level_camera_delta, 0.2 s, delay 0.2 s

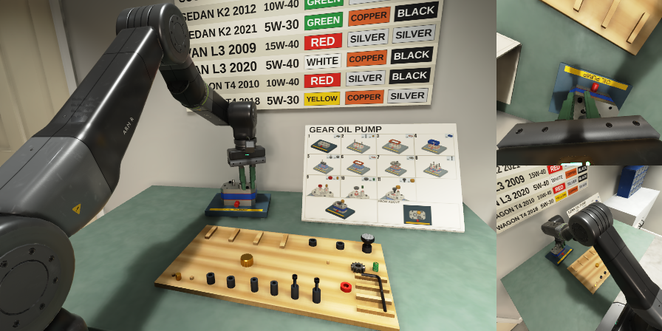R -18 316 856, 0 100 1, -97 0 -24, 18. Base. Camera 410, -1 28 96, 100 5 0

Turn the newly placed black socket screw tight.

R503500502500437500496 B500500500
